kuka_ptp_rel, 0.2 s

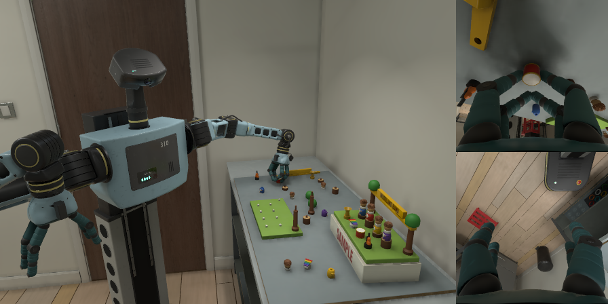R joints 115 101 -83 134 -71 116 127, 279 -369 270, 0 0 -100, 0 100 0, 112, tips 19 -66 131, 19 66 131, -19 66 131, -19 -66 131. L joints 106 114 -117 63 -81 91 -59, 149 672 38, -5 -31 -95, 99 -15 0, 20, tips 19 17 130, 19 -19 131, -19 -6 127, -19 6 127. Torso joints 671. Base. Camera 926 -560 652, -63 71 -30, 76 65 -5

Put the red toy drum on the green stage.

L: PTP_REL {A1 -2.40, A2 2.49, A3 3.07, A4 10.74, A5 -2.33, A6 1.10, A7 0.08}
L: GRIP(5.1)
